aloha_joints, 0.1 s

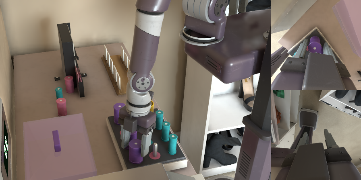R joints -20 -5 24 137 0 25 0, 257 -114 1076, -1 0 -100, 34 -94 0, 56. L joints 109 8 84 79 143 -3 -132, -40 458 870, -7 11 -99, 86 51 0, 56. Torso joints 812. Base. Camera -773 819 1616, 75 -37 -56, -44 -90 0
[1.900, 0.133, 1.464, 1.376, 2.501, -0.052, -2.302, 0.60, -0.356, -0.091, 0.424, 2.383, 0.005, 0.436, 0.002, 0.60, 0.812, 0.000, 0.000, 0.000]

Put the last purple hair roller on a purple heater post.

[1.904, 0.120, 1.479, 1.374, 2.499, -0.045, -2.299, 0.60, -0.356, -0.093, 0.424, 2.384, 0.004, 0.436, 0.002, 0.60, 0.812, 0.000, 0.000, 0.000]
